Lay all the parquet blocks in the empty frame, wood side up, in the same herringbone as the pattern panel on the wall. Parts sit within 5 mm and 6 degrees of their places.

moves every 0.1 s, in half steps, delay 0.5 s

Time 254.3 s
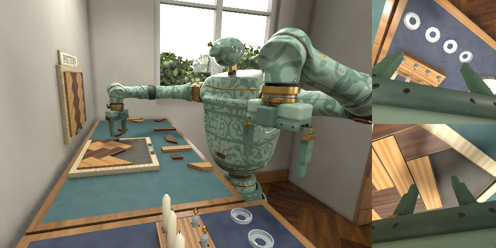C513 R414579507499600501553500585064e449527573 L546544349500600500558500419110e610514371

R471500614500516500500
R471500614500516500500
R471498614502516501500
R471498614502516501500
R471502611500514500500
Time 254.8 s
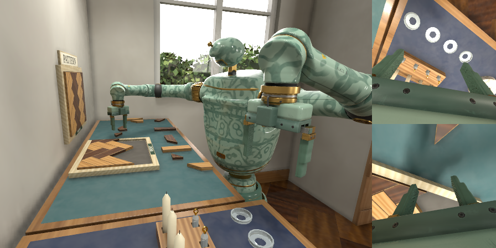C513 R406579539500600500566500575064e458526591 L546544349500600500558500419110e610514371

R473508605500514500500
R478516589502512501500
R482524567502510501500
R488524542
R495512516
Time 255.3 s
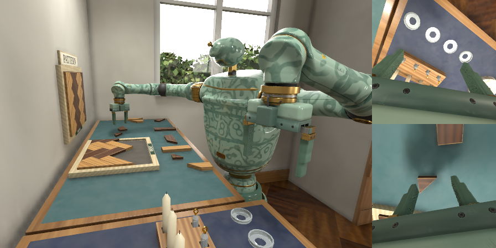C513 R399579567500600500575500566064e465524599 L546544349500600500558500419110e610514371

R499502504
hold
R500498500500502500500
hold
hold
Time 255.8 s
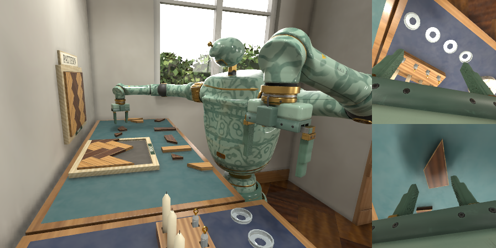C513 R393583591500600500582500557064e465525599 L546544349500600500558500419110e610514371

R503520502
R506540505503502500500
R505544504
R502534501
R500518500
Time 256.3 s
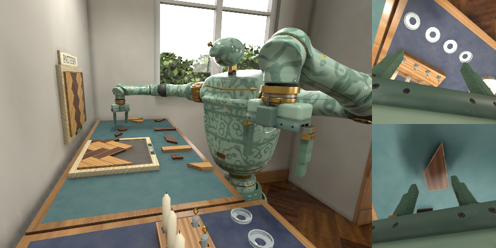C513 R393584592500600500583500556064e465525599 L546544349500600500558500419110e610514371

R500504500
hold
hold
R500498500500500500460
R500498500500500500460
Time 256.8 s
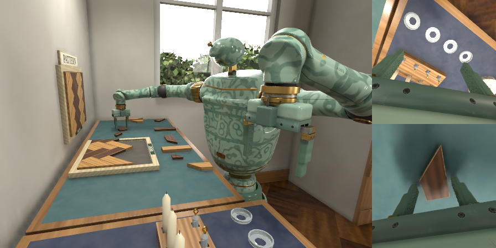C513 R393592593500600501583499556064e465527599 L546544349500600500558500419110e610514371

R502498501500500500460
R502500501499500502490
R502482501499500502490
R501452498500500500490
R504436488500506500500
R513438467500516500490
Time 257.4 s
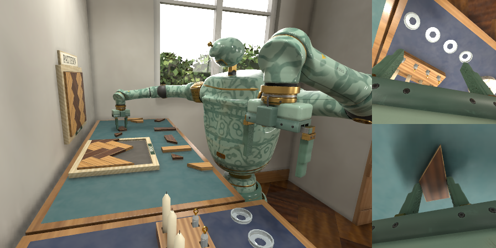C513 R393593593500600501583499556048e465527599 L546544349500600500558500419110e610514371

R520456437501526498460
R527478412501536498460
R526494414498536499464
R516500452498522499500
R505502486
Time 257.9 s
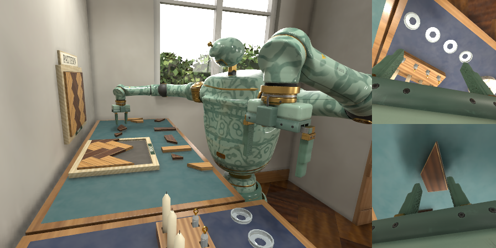C513 R394585592500600501584500554049e466525600 L546544349500600500558500419110e610514371

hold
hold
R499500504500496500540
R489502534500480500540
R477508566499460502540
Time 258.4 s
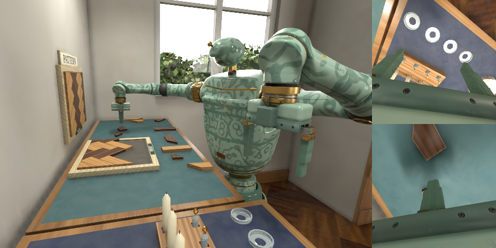C513 R399579574500600501595500530000e466525601 L546544349500600500558500419110e610514371

R474520581499450502525
R475526576499452502500
R484518548500470500500
hold
hold
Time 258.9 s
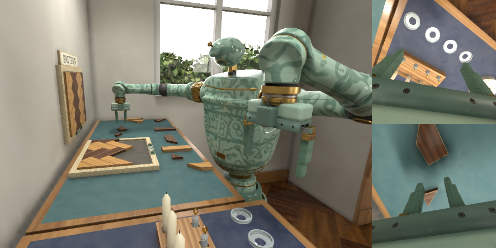C513 R398579576500600501593500536039e466525600 L546544349500600500558500419110e610514371

hold
R504520505502504501500
R504542508502506501500
R504544505
R502532501
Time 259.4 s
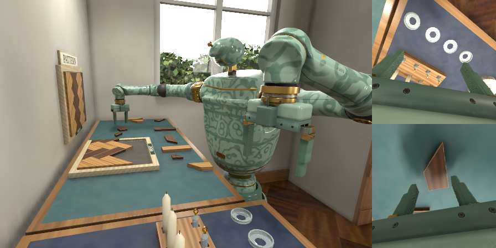C513 R393583591500600500577500564064e465526599 L546544349500600500558500419110e610514371

R502516501
hold
hold
hold
R500500500500500500460
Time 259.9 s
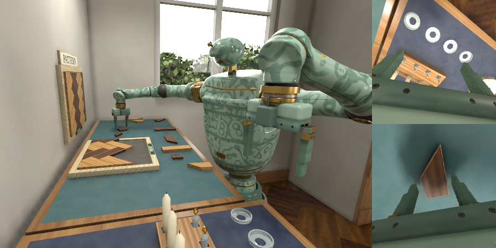C513 R393590592500600501579500562064e465527600 L546544349500600500558500419110e610514371

R500500500500500500460
R501500498500500500460
hold
R502498501
R502498501500500500460
R500498500500500500490
R500498500500500500490
R500482500500500500490
R502452501
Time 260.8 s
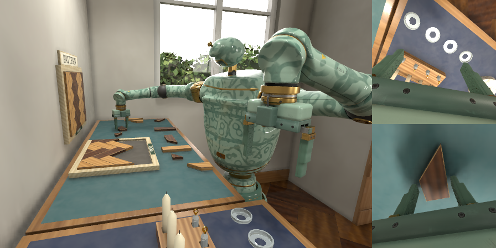C513 R394593592500600501579500562049e465527599 L546544349500600500558500419110e610514371

R506434489500506500500
R513436467500516500500
R519456439500528500500
R527480412500540500500
R531496393498548499500
R534500383498554499500
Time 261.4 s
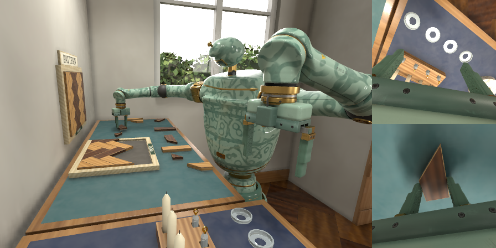C513 R393588592500600501579499562048e465526600 L546544349500600500558500419110e610514371

R536500377498556499500
R539500374498556499500
R539500374498556499500
R537500375498556499500e464512452
R535500381498556499500e463510446
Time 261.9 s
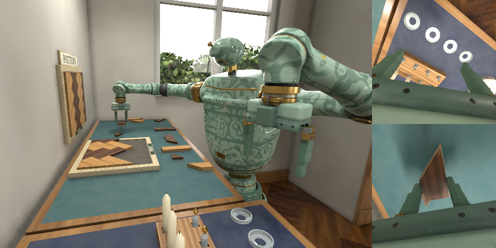C513 R398579577499600502591500541048e466525601 L546544349500600500558500419110e610514371

R533500387498552499500
R530508405500544500500
R523520427500534500500
R514522453498524499500
R506512479
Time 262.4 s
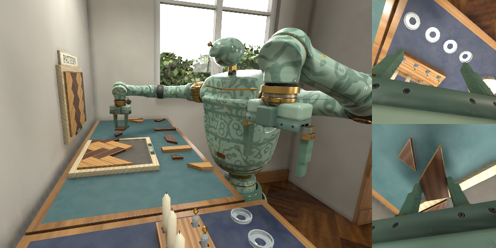C513 R408579540499600501599501485048e459528592 L546544349500600500558500419110e610514371

R502502497
hold
hold
R502506501
R503514502
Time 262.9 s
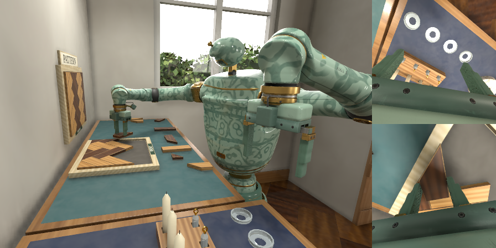C513 R415582518499600502588501452048e452533579 L546544349500600500558500419110e610514371

R503522502
R500526500
R497520500
R494508501
R492500501
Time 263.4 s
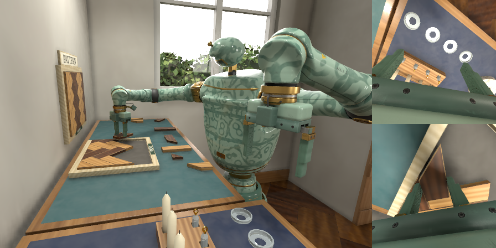C513 R415583517500600501586501449048e452533579 L546544349500600500558500419110e610514371

R492500501
R494500501
hold
hold
R500498500500500500515
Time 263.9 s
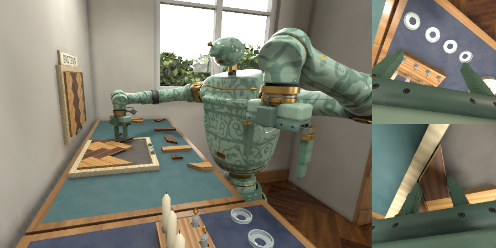C513 R415588517500600501586501449048e452535579 L546544349500600500558500419110e610514371

hold
hold
R502500501
R502496501
R502478501
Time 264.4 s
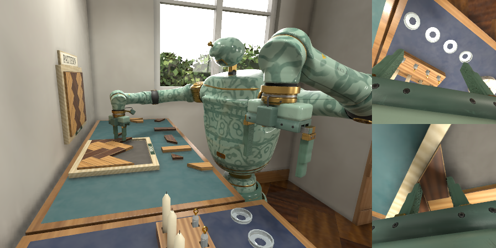C513 R414589517500600501586501450048e452535578 L546544349500600500558500419110e610514371

R502458504500498500500
R513454520502484501500
R525460539502468501500
R541476562500450500500
R552492580500436500500
R560500593500426500500
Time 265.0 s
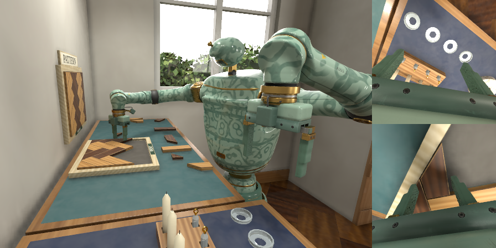C513 R413587517500600501586501450063e452535578 L546544349500600500558500419110e610514371

R563500599500420500500
R566500601501418498500
R565500603501418498500
R565500603501418498500e605458570
R566498601500418500500e612460558
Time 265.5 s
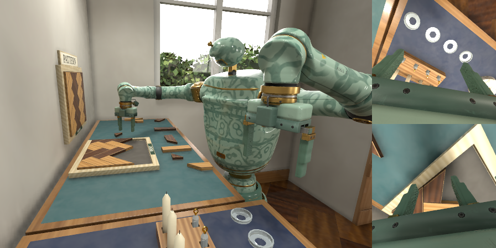C513 R421579529499600501598501482063e459529591 L546544349500600500558500419110e610514371

R565498600500418500500e618456547
R564500601503418500500e617454534
R565500603503416500500e619454523
R565500600501418498500e616456510
R560504593501422498500e603460500
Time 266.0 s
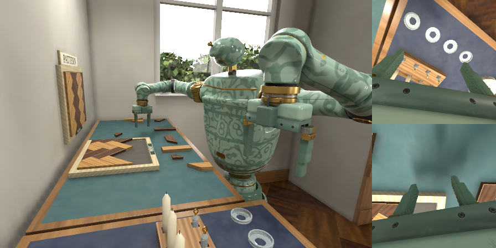C513 R438579556499600500584501555063e483518614 L546544349500600500558500419110e610514371

R554510584501428498500e586468493
R545518570503442500500e566478493
R533524553503458500500
R517518528501478498500
hold
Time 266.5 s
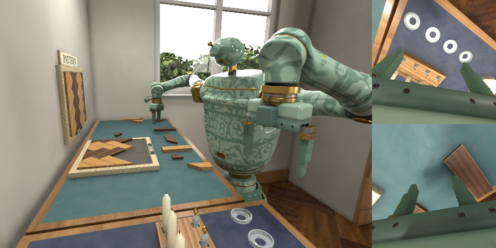C513 R456579583499600500523501597063e515506622 L546544349500600500558500419110e610514371

R500500500
hold
R502502501
R502522501
R502540501502502501500
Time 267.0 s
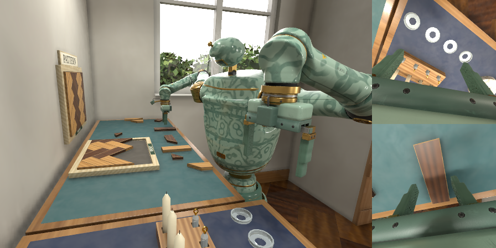C513 R466584599500600500477500597063e530501621 L546544349500600500558500419110e610514371

R502542501
R502534501
R502518501
hold
R500500500
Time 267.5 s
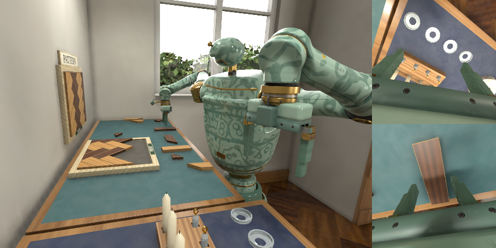C513 R467586600500600500477500597063e530501621 L546544349500600500558500419110e610514371

hold
hold
hold
R502498501500500500460
R502498501500500500460
R500500500500500500460
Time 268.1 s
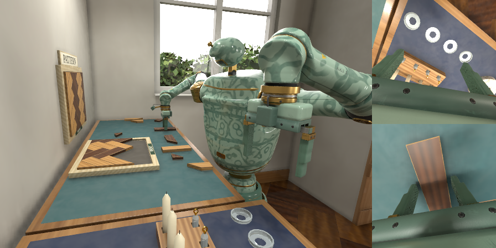C513 R467593600499600501477499597063e527504622 L546544349500600500558500419110e610514371

R500500500500500500490
R500484500500500500490e508500499
R502454501500500500490e519486495
R497434490500498500500e513478493
R489434472500494500500
R474454448500488500500
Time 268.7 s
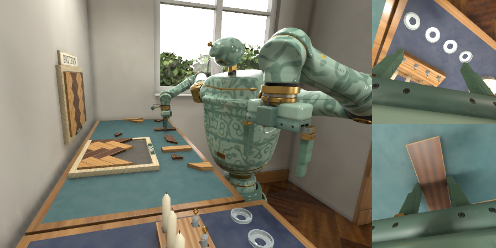C513 R467593600500600501477499597049e527504622 L546544349500600500558500419110e610514371

R463480426498484499500
R458496410498480499500e412518503
R455500398500478500500e397530500
R454500389500478500500e385536493
R456500386499478502500
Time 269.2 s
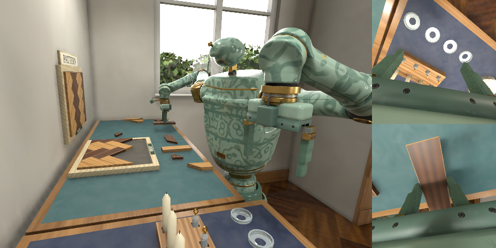C513 R465580596499600501475499597049e529500620 L546544349500600500558500419110e610514371

R457500384499478502500
R459500383497478500500
R461498380498478499500
R465498378500478500500
R468500377499478502500
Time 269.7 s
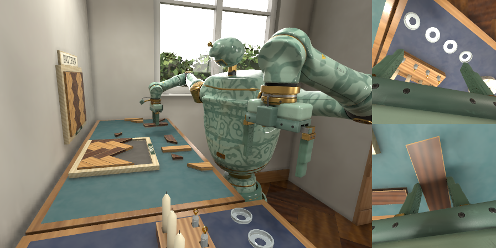C513 R453579569500600501457499590049e505505620 L546544349500600500558500419110e610514371

R470500374497476500500e407572401
R474498372497476500500e417552388
R477498372499478502500
R483498371499478502500
R485500371500476500500
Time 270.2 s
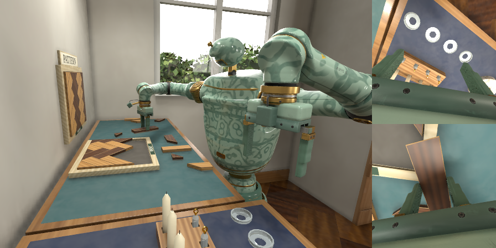C513 R442579537500600501439499579049e472522606 L546544349500600500558500419110e610514371

R487500375500478500500
R491502383497480500500
R495510401497482500500
R497522425499486502500
R499524452499490502500
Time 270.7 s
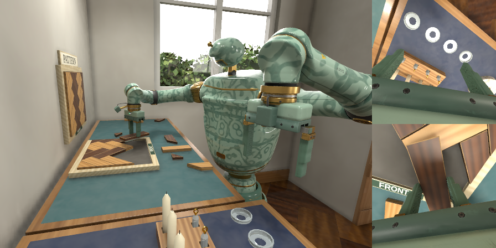C513 R436579503500600501424499565049e451536576 L546544349500600500558500419110e610514371

R500514480
hold
hold
hold
hold
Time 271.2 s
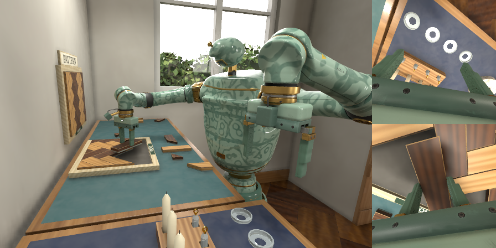C513 R434581478499600502415499552049e445537548 L546544349500600500558500419110e610514371

R500504500
R500512500499500502500
R500522500
R500526500
R497518500
R496506499
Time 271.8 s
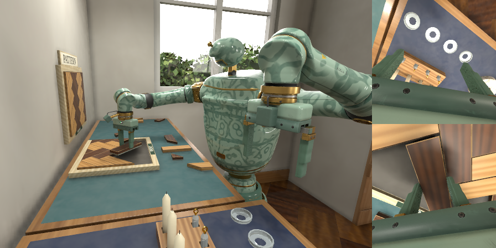C513 R434583475499600501414499550049e445538546 L546544349500600500558500419110e610514371

R496500499
R496498499
hold
R499498502
hold
